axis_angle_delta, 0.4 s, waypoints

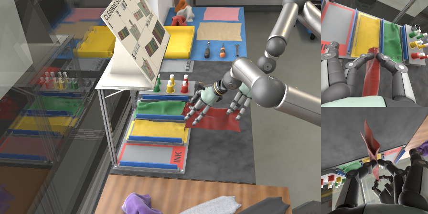R 533 -12 151, 50 31 -81, -16 95 27, 0, tips 0 -3 143, 23 85 142, 0 14 147, -23 88 141. L 705 27 167, 74 -5 -67, 17 -95 26, 1, tips 0 12 144, 23 -86 141, 0 -7 145, -23 -87 141. Base. Camera 363 1289 1097, 29 -76 -58, -95 -32 -7

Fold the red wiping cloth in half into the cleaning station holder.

right position: -0.5 0.0 0.3; rotation: -0.30 -0.91 0.30 0.2; thumb: 0.0 0.2 0.0; index: 0.0 0.0 0.0; middle: 0.0 -0.8 -0.3; ring: 0.0 0.5 -0.4
left position: -0.4 0.0 0.3; rotation: -0.35 -0.94 -0.07 0.2; gripper: 0.0; thumb: 0.0 -0.2 -0.1; index: 0.0 0.1 0.0; middle: 0.0 0.2 -0.1; ring: 0.0 0.0 -0.1
base: 0.6 0.2 0.0
